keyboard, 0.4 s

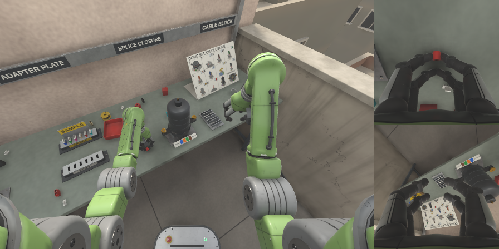R 194 467 411, 1 96 29, -100 1 -1, 30, tips 18 -23 146, 18 23 146, -18 23 146, -18 -23 146. L -236 782 452, 1 100 -3, -87 0 -50, 10, tips 19 13 146, 18 -13 146, -18 -6 145, -18 5 145. Base. Head 0 52. Camera 1603, 0 79 61, 100 0 0

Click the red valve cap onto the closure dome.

L> f4 x10
